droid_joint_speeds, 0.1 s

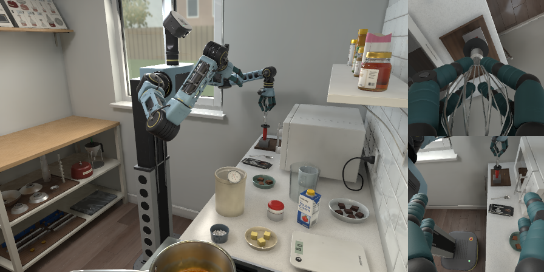R joints 54 47 -15 117 124 -90 71, 365 -106 501, -11 87 -48, 99 6 -12, 112, tips 19 -66 131, 19 66 131, -19 66 131, -19 -66 131. L joints 36 71 -24 97 -104 105 168, 443 445 250, -1 1 -100, -89 45 1, 7, tips 19 13 129, 19 -11 130, -19 -8 130, -19 10 131. Torso joints 888. Base. Camera 738 -1212 650, -37 87 -33, 92 39 -1

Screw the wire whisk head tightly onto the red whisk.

[0.00, 0.00, 0.00, 0.00, 0.00, 0.00, 0.00, 0.00, 0.000, 0.000, 0.000, 0.000, 0.000, 0.000, 0.000, 0.000, 0.000, 0.000, 0.000, 0.000, 0.00, 0.00, 0.00, 0.00, 0.00, 0.00, 0.00, 1.00, 0.000, 0.000, 0.000, 0.000, 0.000, 0.000, 0.000, 0.000, 0.000, 0.000, 0.000, 0.000, 0.000, 0.000, 0.000, 0.00]
